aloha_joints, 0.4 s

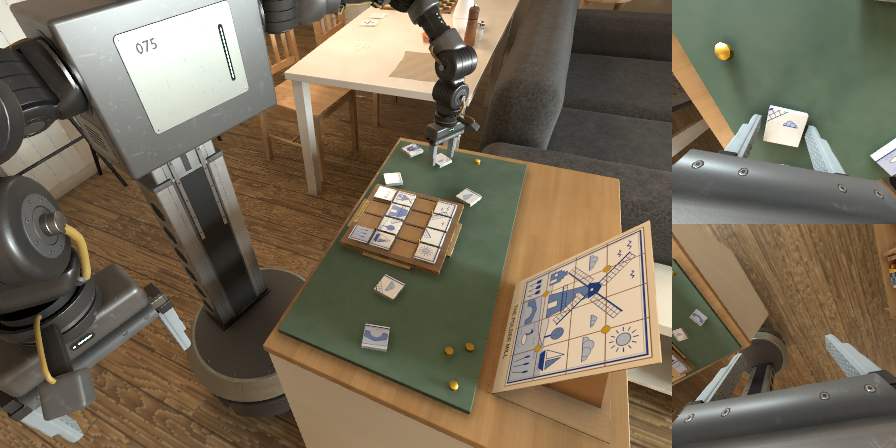R joints 131 43 -129 107 -72 25 148, 498 -359 353, 0 0 -100, 0 -100 0, 110. L joints 82 78 -125 93 -48 -4 -93, 344 596 31, 0 0 -100, -29 -96 0, 62. Torso joints 760. Base. Camera 788 -327 724, -51 51 -70, 75 66 -7
[1.434, 1.356, -2.173, 1.626, -0.832, -0.067, -1.614, 0.56, 2.283, 0.749, -2.257, 1.876, -1.265, 0.429, 2.588, 1.00, 0.760, 0.000, 0.000, 0.000]

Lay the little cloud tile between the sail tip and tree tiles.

[1.434, 1.356, -2.173, 1.626, -0.832, -0.067, -1.614, 0.35, 2.283, 0.749, -2.257, 1.876, -1.265, 0.429, 2.588, 1.00, 0.760, 0.000, 0.000, 0.000]
